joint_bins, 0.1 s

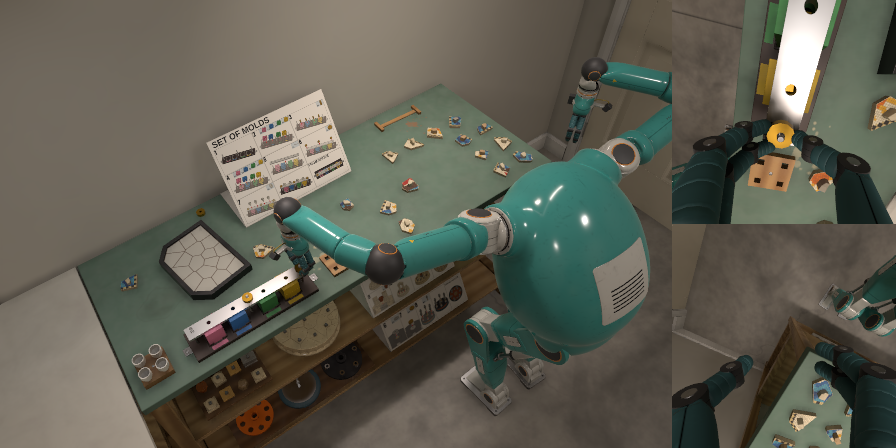R joints -38 91 86 134 -69 99 100, 287 -390 108, 0 0 -100, -51 86 0, 67, tips 0 -43 145, 12 42 147, -12 42 147. L joints 96 123 -77 86 -68 85 -2, 374 630 91, 1 0 -100, 98 17 0, 18, tips 0 16 145, 12 -22 146, -12 -16 146. Torso joints 355. Base. Camera -500 972 1354, 57 -31 -76, -55 -83 -7

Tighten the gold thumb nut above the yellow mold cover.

128 128 128 128 128 128 128 138 128 128 128 128 128 128 128 128 128 128 128 128 129 128 128 124 7 128 128 128 128 128 128 128 128 128 128 128 128 128
